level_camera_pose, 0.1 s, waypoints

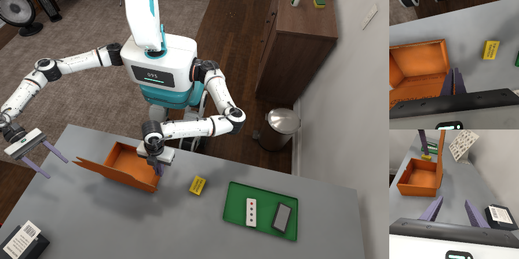R -583 776 267, 66 55 -51, -51 -17 -84, 70. L -169 816 257, -6 98 -20, 96 0 -29, 5. Base. Camera 934, -2 87 49, 100 3 0
R354694317566555449449483416070 L458704314494598480596500471005 B500500500

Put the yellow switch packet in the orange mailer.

L459704314493598480596500471002
